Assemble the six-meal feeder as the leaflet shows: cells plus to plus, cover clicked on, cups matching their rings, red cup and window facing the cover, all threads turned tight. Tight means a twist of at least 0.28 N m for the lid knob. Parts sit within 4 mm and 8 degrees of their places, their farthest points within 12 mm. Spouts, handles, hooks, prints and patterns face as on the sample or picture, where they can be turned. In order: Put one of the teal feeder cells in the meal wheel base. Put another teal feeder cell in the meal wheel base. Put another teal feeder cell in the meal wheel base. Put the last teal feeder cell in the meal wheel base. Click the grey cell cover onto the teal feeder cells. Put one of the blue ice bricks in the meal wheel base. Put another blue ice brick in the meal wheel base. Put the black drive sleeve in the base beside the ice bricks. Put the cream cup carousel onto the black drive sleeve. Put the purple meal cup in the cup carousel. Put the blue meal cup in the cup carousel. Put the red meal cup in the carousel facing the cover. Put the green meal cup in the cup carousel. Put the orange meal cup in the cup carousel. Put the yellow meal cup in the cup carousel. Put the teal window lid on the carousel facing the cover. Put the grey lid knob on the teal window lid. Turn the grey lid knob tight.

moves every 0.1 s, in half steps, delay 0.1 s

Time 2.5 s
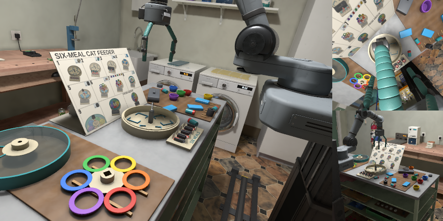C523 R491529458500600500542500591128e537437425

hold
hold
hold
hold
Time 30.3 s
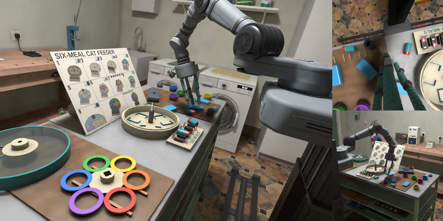C523 R546580485539591483506479402040e536471460

R500534504
R500528500
R501518498
R500510500
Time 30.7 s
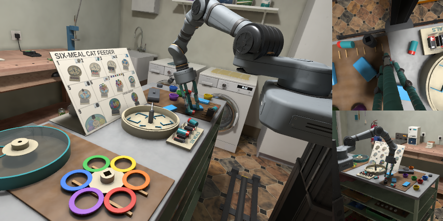C523 R547587486539590484509479403040e535476463

hold
R500500500
hold
hold
hold
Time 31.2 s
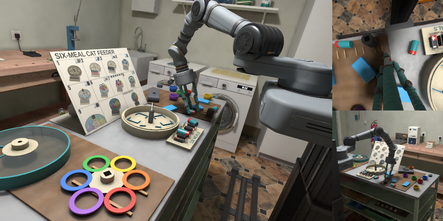C523 R547588486539591484509479403040e535477463

R500500500500500500480
hold
hold
hold
hold
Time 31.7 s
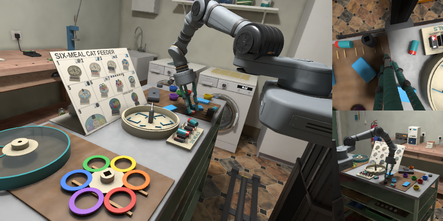C523 R547588486539591484509479403031e535477463

hold
hold
hold
hold
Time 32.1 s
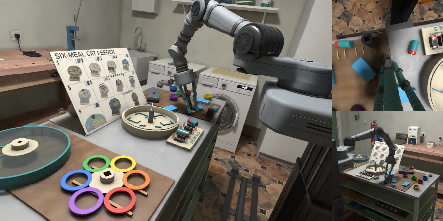C523 R547588486539591484509479403030e535477463

hold
R499480495
R498462483
R493462448500502500500
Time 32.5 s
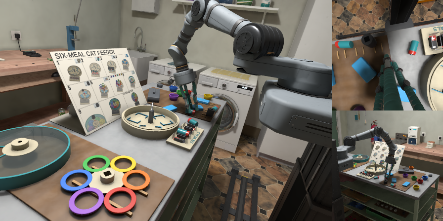C523 R546587486539591484509479403030e535475462

R488470412501504498500
R485474394499506497500
R484474387498506496500
R486476388497506498500
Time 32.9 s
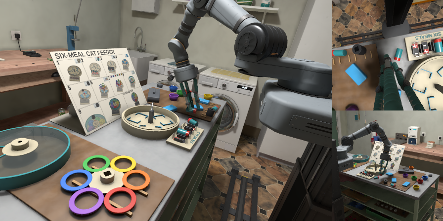C523 R544580469539591484507480402030e533465450

R486480393498506499500
R489490411498506499500
R492504433
R495514465
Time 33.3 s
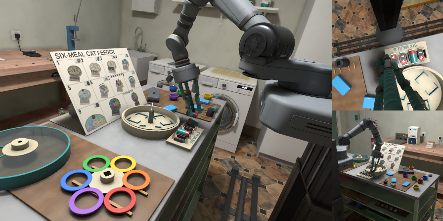C523 R541576446539590482503480402030e530458435

R495518488498502499500
R498512499
hold
hold
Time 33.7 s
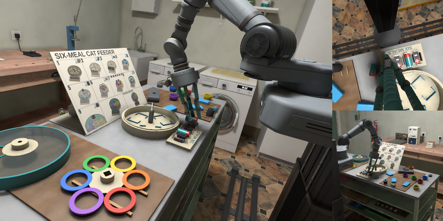C523 R540579442539590481501478402030e528460433

hold
hold
hold
hold
R501506498504500509500
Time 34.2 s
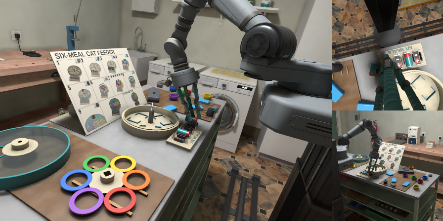C523 R540579442539590481501479402030e529460433

R502512497508500518500
R502514497508500518500
R503514499506500510500
R503510499502500504500
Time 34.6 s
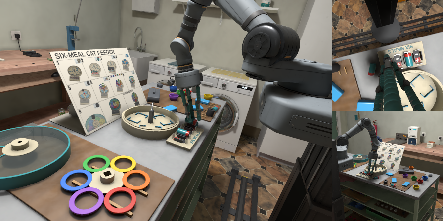C523 R541581441530594485503483402030e533458432

R503506499
R500502500495500488500
R496504502490500478500
R494510503491500483500
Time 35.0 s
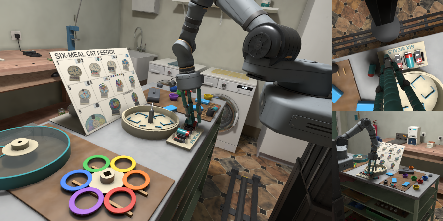C523 R541582441531594484503483402030e532459432

R495514501
R500510500
R501508498
hold
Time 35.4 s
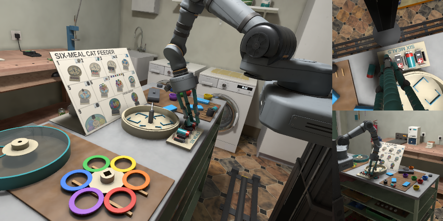C523 R540584442538590481501479402030e527464435

hold
hold
hold
R500504500500498500510
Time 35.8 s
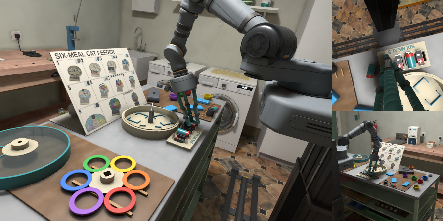C523 R540585442538590481501479402030e527465435

R500504500500498500506
R500502500500500500500
hold
R501494498
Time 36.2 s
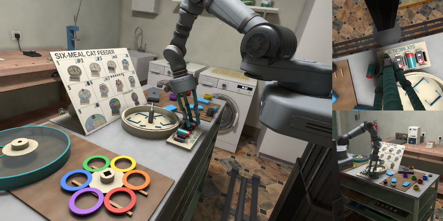C523 R540585442539590481502479402036e527465435

R501484498
R500482500
hold
hold
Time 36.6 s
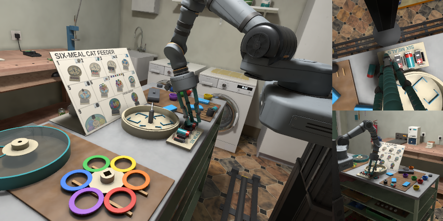C523 R540583441538590481502479402036e528463434

hold
R500500500
R500500500500500500478
hold
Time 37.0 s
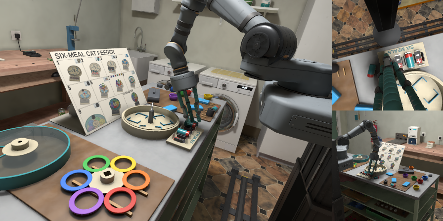C523 R540583441538590481502479402036e528463434

R500500500
hold
hold
hold
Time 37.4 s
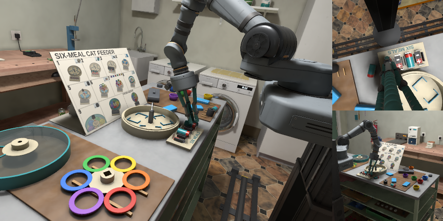C523 R540583441538590481502479402014e528463434

R500504500
R500510500
R500516500
R500520500
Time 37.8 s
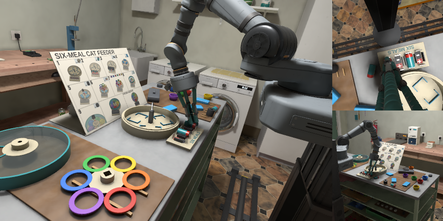C523 R540584441538590481502479402014e528463435

R500520500
R500524500
hold
hold
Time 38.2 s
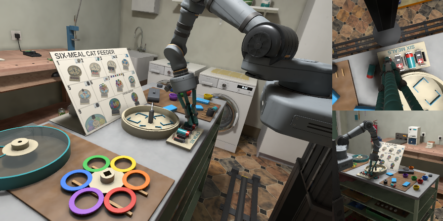C523 R540585441538590481501479402014e527464435

R500518500
R500508500
R500502500
hold
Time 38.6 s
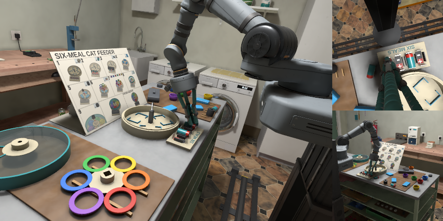C523 R540584441538590481501479402014e527464435

R500502500
hold
hold
R500484500500500500526
R500464504500502500500
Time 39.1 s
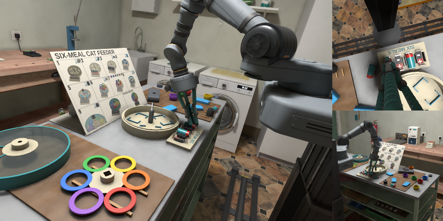C523 R540584441538590481502479402014e527464435

R506458522501516503500
R514466540501530503500
R521488560499542502500
R520510565500548500500
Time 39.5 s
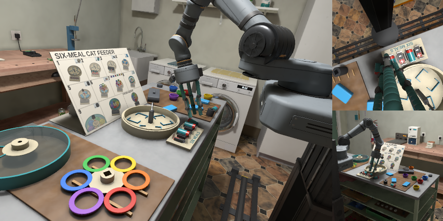C523 R542576448534591476487480403040e533458437

R517522554498542499500
R511526536498528499500
R505524519500514500500
R501518505
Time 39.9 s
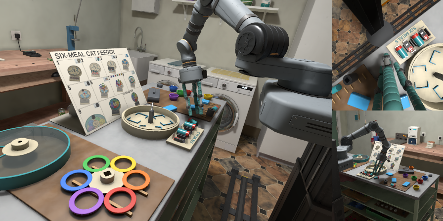C523 R546581458526590466461478411040e539464451

R500510500
hold
hold
hold
hold
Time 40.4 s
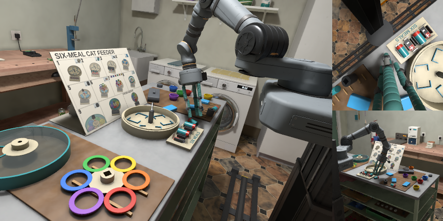C523 R546583458526591467461479411040e539466453

R500522500500502500500
R502540501501504498500e497536505
R502538501e496532507
R500524500e497518505
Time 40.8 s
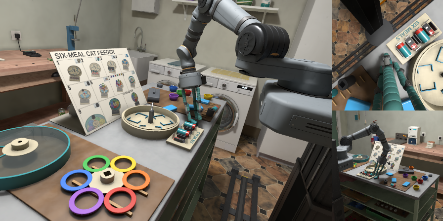C523 R546588458526590466459479411040e539470454

R500512500
hold
hold
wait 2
R500500500500500500480
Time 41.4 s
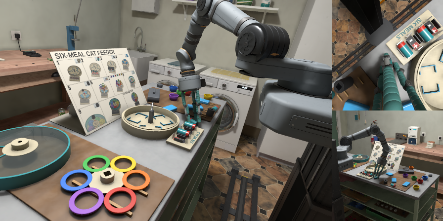C523 R546590458526591467459479411040e538472455

hold
hold
hold
hold
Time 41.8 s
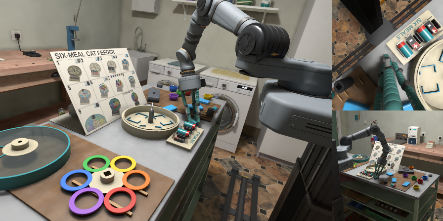C523 R546590458526591467459479411031e538472455

hold
hold
hold
hold
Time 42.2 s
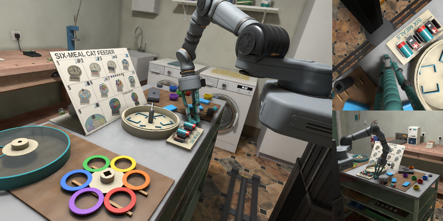C523 R546590458526591467459479411030e538472455

hold
R500476500
R499450497500498500500
R492432477502488501500
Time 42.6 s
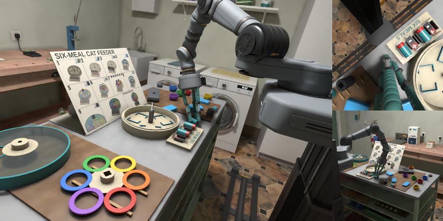C523 R546587458526591467459479411030e539471454

R482430451500476500500
R468450419500462500500
R460480401498452499500
R467504409498456496500
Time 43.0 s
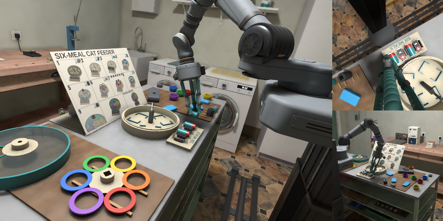C523 R541575445531591474480480404030e536458439

R474516432498466496500
R487520463498480499500
R494520487
R499512497
